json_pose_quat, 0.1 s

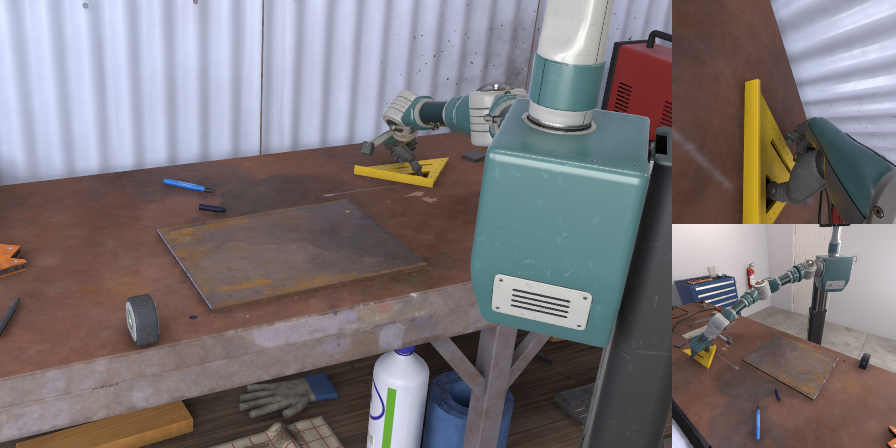R 405 -834 13, -38 -39 -84, 73 -68 -1, 39, tips 14 11 124, 14 85 125, 6 43 70, -10 40 62, -21 39 55. Camera 2 929 737, 28 -86 -44, -94 -33 6
{"arm": {"position": [0.405, -0.834, 0.013], "rotation": [0.110, 0.880, 0.382, -0.261], "gripper": 0.039, "thumb": [0.014, 0.011, 0.124], "index": [0.014, 0.085, 0.125], "middle": [0.006, 0.043, 0.070], "ring": [-0.010, 0.040, 0.062], "little": [-0.021, 0.039, 0.055]}}

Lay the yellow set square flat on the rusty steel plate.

{"arm": {"position": [0.404, -0.835, 0.019], "rotation": [0.106, 0.880, 0.382, -0.263], "gripper": 0.023, "thumb": [0.016, 0.032, 0.121], "index": [0.017, 0.061, 0.122], "middle": [0.006, 0.043, 0.067], "ring": [-0.010, 0.040, 0.059], "little": [-0.021, 0.039, 0.053]}}
